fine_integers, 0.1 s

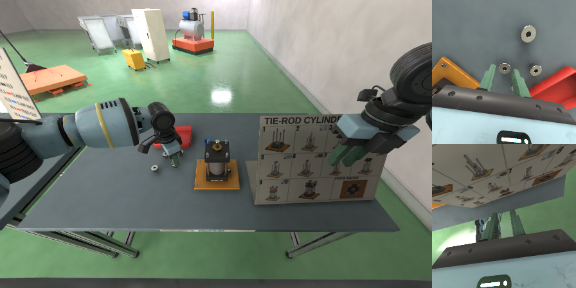R 417 -309 220, 0 1 -100, -7 -100 -1, 26. L 557 173 44, 0 1 -100, 81 59 0, 36. Base. Head 0 45. Camera 191 0 503, 71 0 -71, 0 -100 0
41688,-30936,21971,-31314,1023,-41,2561,55654,17260,4439,-14198,-27955,-87,3569,0,0,0,45,7860

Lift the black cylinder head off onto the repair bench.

41672,-30970,21972,-31314,1025,-46,2561,55370,16048,7839,-14990,-27406,-149,3569,8,-12,0,48,7861
